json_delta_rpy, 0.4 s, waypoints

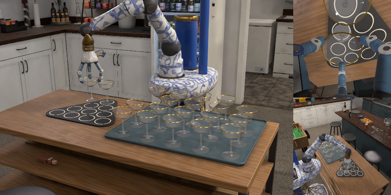R 476 -264 153, -1 0 -100, 77 64 -1, 78, tips 0 -47 146, 41 23 146, -41 23 146. Base. Camera 1925 849 633, -84 -45 -31, -47 88 -2

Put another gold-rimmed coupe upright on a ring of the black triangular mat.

{"arm": {"position": {"x": -1.5, "y": -5.3, "z": -10.2}, "rotation": {"roll": -0.4, "pitch": -0.2, "yaw": -0.1}, "grip": 0.44, "thumb": {"thumb_x": 0.0, "thumb_y": 9.0, "thumb_z": -1.3}, "index": {"index_x": -13.7, "index_y": -6.7, "index_z": -2.3}, "middle": {"middle_x": 14.0, "middle_y": -7.0, "middle_z": -2.7}}, "base": {"forward": 0.1, "left": 0.0, "turn_left": 0.0}}
